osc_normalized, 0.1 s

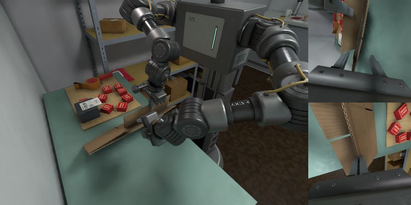R 453 28 208, -1 -24 -97, -2 -97 24, 3. L 564 124 212, -2 -76 -64, 2 64 -76, 60. Base. Camera 797 508 695, -47 -63 -62, -79 61 -2

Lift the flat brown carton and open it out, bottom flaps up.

[0.000, 0.000, 0.000, 0.000, 0.000, 0.000, 1.00, 0.000, -0.028, -0.025, 0.000, 0.000, 0.000, -0.09, 0.000, 0.000, 0.000]
